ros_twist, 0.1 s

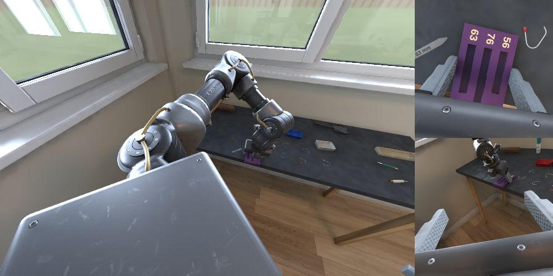R 472 -72 988, -14 97 -22, 99 13 -4, 110. L 490 374 778, 27 31 -91, 74 -67 0, 73. Camera 86 73 1329, 31 64 -70, 90 -43 0

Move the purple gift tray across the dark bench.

right_twist: {linear: {x: 0.000, y: 0.001, z: 0.000}, angular: {x: 0.00, y: 0.00, z: 0.00}}
right_gripper: {position: 0.110}
left_twist: {linear: {x: 0.000, y: 0.001, z: 0.000}, angular: {x: -0.02, y: 0.02, z: 0.00}}
left_gripper: {position: 0.090}
